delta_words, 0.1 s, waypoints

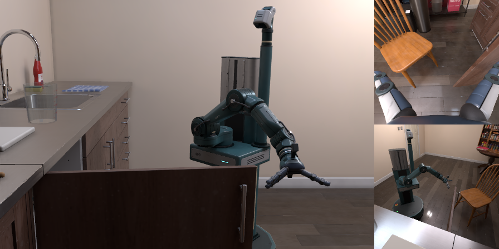R 349 426 1076, 3 44 -90, -100 0 -4, 106, tips 0 -93 99, 10 94 101, -10 93 101. Camera 1206, 0 21 98, 100 -1 0

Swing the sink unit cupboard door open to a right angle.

done
